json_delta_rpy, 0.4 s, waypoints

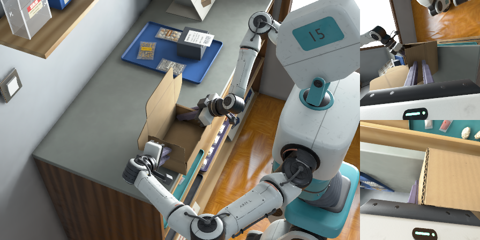R 542 -39 874, 78 4 -62, -5 100 1, 9. L 469 216 985, 4 -77 -64, -3 64 -77, 15. Base. Camera -15 1031 2309, 30 -56 -77, -89 -46 -1

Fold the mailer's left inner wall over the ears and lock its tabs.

{"right": {"position": {"x": 0.7, "y": -1.5, "z": -6.2}, "rotation": {"roll": -0.2, "pitch": -1.6, "yaw": 0.3}, "grip": 0.00}, "left": {"position": {"x": 9.0, "y": -2.2, "z": -4.1}, "rotation": {"roll": 0.2, "pitch": -1.0, "yaw": 1.4}, "grip": 0.24}, "base": {"forward": 0.1, "left": 0.0, "turn_left": 0.0}}
